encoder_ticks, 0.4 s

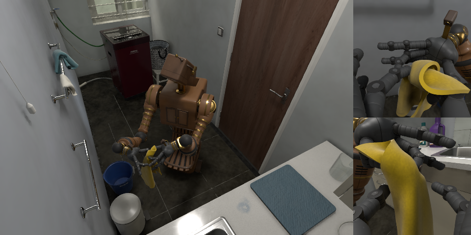R joints 48 1 82 88 -86 41, 660 -12 972, 9 100 0, 100 -9 0, 63, tips 0 -43 145, 23 100 132, 0 37 147, -23 99 132. L joints 52 -9 103 44 -97 67, 659 2 1009, 50 -80 -34, -85 -53 0, 1, tips 0 11 145, 23 -78 145, 0 -7 147, -23 -78 145. Torso joints 477. Camera 1315 394 1998, -70 -24 -67, -32 95 -1
2597,2059,2982,3046,1068,2509,63,0,-43,145,23,100,132,0,37,147,-23,99,132,2634,1947,3220,2554,947,2812,1,0,11,145,23,-78,145,0,-7,147,-23,-78,145,477

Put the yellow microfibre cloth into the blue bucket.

2597,2059,2982,3046,1068,2509,49,0,-36,145,23,102,129,0,30,147,-23,103,129,2634,1947,3220,2554,947,2813,0,0,-13,133,23,-78,145,0,26,126,-23,-78,145,477
